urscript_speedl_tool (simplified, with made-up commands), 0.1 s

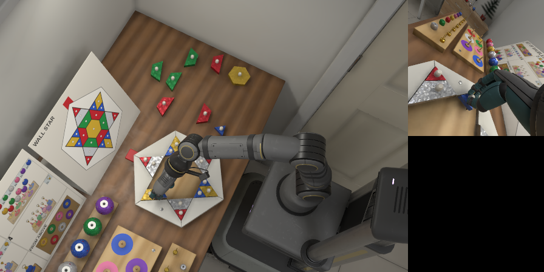R 23 1411 352, -5 100 -1, -72 -4 -69, 4, tips 12 29 104, 19 45 105, 5 47 105. Base. Camera 1461, 10 93 36, 99 -11 0

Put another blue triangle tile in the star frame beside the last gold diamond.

speedl(in_tool([0.002, 0.001, 0.024, 0.00, 0.00, 0.00]), a=5)
rq_move(254)
set_thumb([0.000, 0.000, 0.000])
set_index([0.000, 0.000, 0.000])
set_middle([0.000, 0.000, 0.000])
set_base([0.000, 0.000, 0.00])
